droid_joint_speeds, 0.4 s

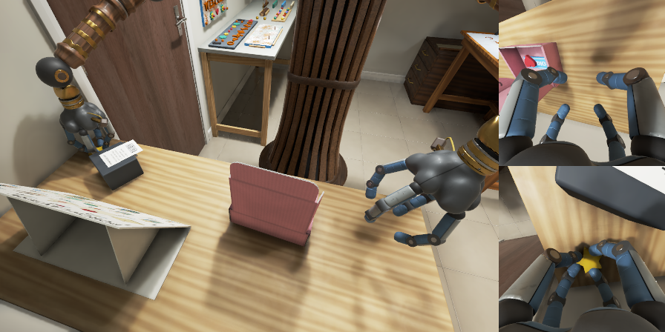R joints 61 82 -119 43 106 -64 37, 680 -770 819, 1 0 -100, 57 -82 1, 29, tips 0 -13 178, 32 0 178, -1 35 178, -18 1 177. L joints 40 73 -85 79 87 -75 -18, 808 158 955, 7 -36 -93, -57 75 -33, 82, tips 0 51 179, 51 0 178, 0 -51 178, -51 0 179. Torso joints 377. Base. Camera 1153 -66 1396, -66 -18 -73, -26 96 0

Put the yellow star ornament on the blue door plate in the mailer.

[0.05, 0.17, -0.08, 0.18, 0.10, -0.01, 0.07, 0.93, 0.000, 0.000, 0.000, 0.000, 0.000, 0.000, 0.000, 0.000, 0.000, 0.000, 0.000, 0.000, 0.00, 0.00, 0.00, 0.00, 0.00, 0.00, 0.00, 0.58, 0.000, 0.000, 0.000, 0.000, 0.000, 0.000, 0.000, 0.000, 0.000, 0.000, 0.000, 0.000, 0.001, 0.000, 0.000, 0.000]
